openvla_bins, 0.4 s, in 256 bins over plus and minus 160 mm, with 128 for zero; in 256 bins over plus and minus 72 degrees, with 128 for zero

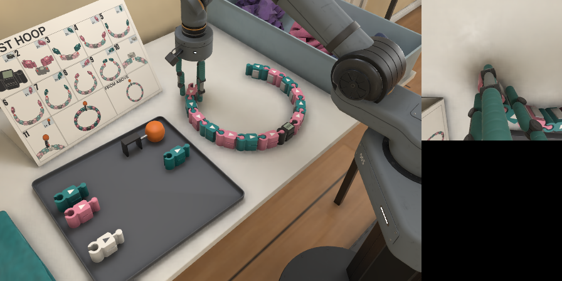R -50 -147 1143, -3 68 73, 100 -3 7, 50. Base. Camera 766, 3 -68 -73

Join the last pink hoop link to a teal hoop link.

125 115 105 128 128 128 100 128 128 128
